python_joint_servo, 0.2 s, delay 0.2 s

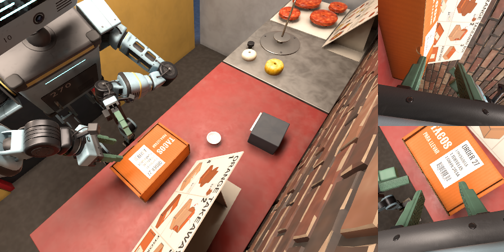R joints 146 38 -104 102 -66 55 -12, 551 -78 969, 18 50 -84, 94 -33 0, 60. L joints 84 22 -80 135 -25 -92 -19, 485 6 924, 96 -25 -10, 10 -1 99, 50. Torso joints 317. Base. Camera 942 -113 1543, -39 38 -84, 75 66 -5
right.servo_j([2.547, 0.672, -1.816, 1.779, -1.159, 0.963, -0.206])
right.gripper.move(0.060)
left.servo_j([1.462, 0.380, -1.389, 2.353, -0.441, -1.598, -0.337])
left.gripper.move(0.050)
torso.move(0.317)
base.move(0.000, 0.000, 0.000)

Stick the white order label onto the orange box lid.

right.servo_j([2.592, 0.759, -1.784, 1.801, -1.104, 1.048, -0.253])
